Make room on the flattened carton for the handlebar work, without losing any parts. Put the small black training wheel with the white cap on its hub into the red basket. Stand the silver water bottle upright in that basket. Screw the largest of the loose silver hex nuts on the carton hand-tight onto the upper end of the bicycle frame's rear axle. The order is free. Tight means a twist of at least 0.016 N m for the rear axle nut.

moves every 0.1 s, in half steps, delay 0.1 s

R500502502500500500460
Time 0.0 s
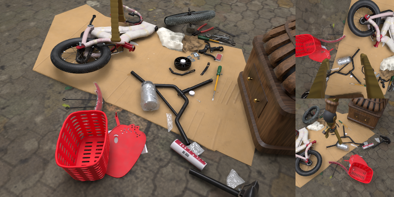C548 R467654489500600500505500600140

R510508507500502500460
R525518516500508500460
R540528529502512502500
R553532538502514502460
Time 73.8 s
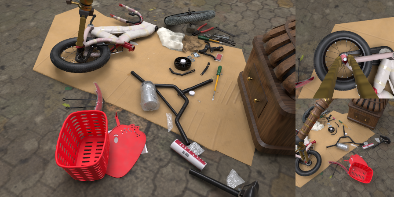C548 R399718558470595500500500600026

R500504498490532501500
R502508498490530499500
R500506500490530499500
R500506500490530501500
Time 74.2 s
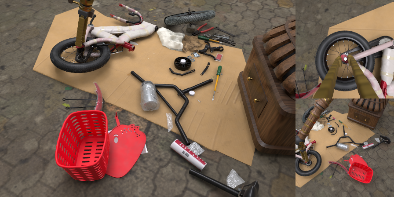C548 R399718557470595500523507597026

R500504500494522502500
hold
hold
R500504500498500500485
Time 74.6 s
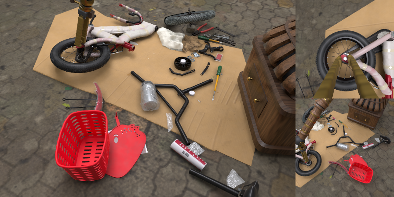C548 R399718557469595501533510594026

hold
hold
hold
hold
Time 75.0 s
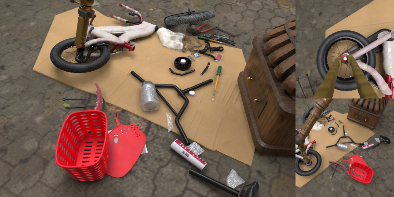C548 R399718557469595500533510594020

hold
hold
hold
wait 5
R496504496496514500500
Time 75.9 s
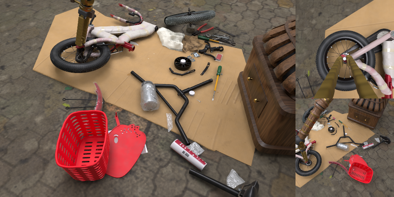C548 R399718558470595500533510594014

R496504496490532499500
R498504496486542501500
R498504496484544503500
R498506496488532501500
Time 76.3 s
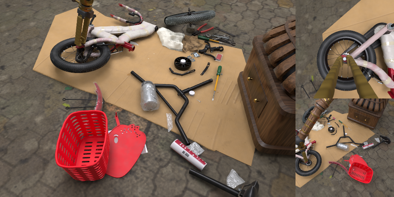C548 R399718558470595501553516583016

hold
hold
R500504500
hold
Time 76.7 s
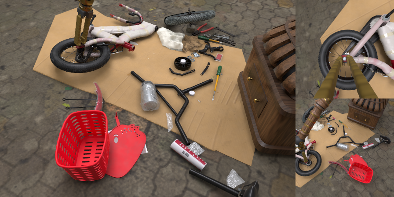C548 R399718558470595500561519577015

hold
hold
R500504500500500500513
hold
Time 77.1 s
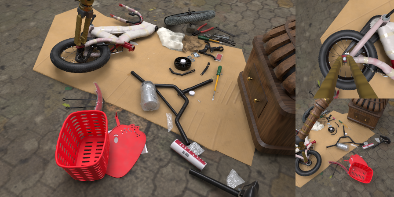C548 R399718558470595500561519577015

hold
hold
hold
hold
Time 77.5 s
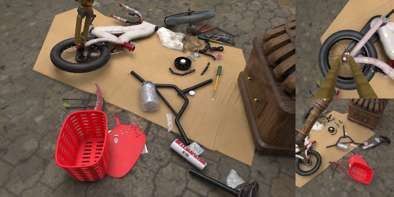C548 R399718557469595500561519577023

hold
hold
hold
R500494502
R500478502
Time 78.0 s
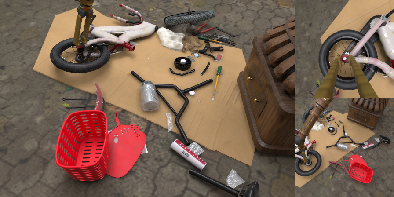C548 R399718557470595500561519577028

R500458502
R502448504
R504458504
R502482502
